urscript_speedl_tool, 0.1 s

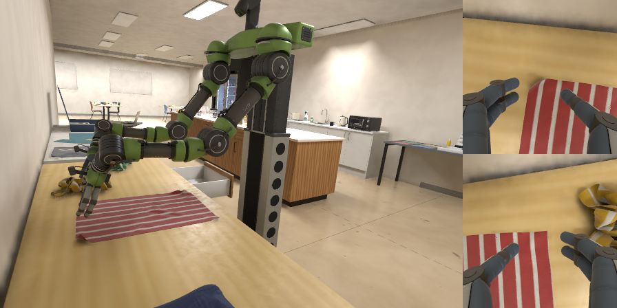R -624 385 1077, -33 93 -18, -49 0 87, 60, tips 0 -39 145, 12 37 147, -12 39 147. L -467 386 790, -31 93 -20, -54 0 84, 59, tips 0 39 146, 12 -37 146, -12 -38 146. Base. Camera 1309, 2 21 98, 100 -7 0

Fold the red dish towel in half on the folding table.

speedl(in_tool([-0.037, 0.000, 0.086, 0.00, 0.00, 0.00]), a=5) # right
rq_move(134) # right
set_thumb([0.000, 0.000, 0.000]) # right
set_index([0.000, 0.000, 0.000]) # right
set_middle([0.000, 0.000, 0.000]) # right
speedl(in_tool([-0.036, -0.001, 0.090, 0.00, 0.00, 0.00]), a=5) # left
rq_move(134) # left
set_thumb([0.000, 0.000, 0.000]) # left
set_index([0.000, 0.000, 0.000]) # left
set_middle([0.000, 0.000, 0.000]) # left
set_base([0.000, 0.000, 0.00])
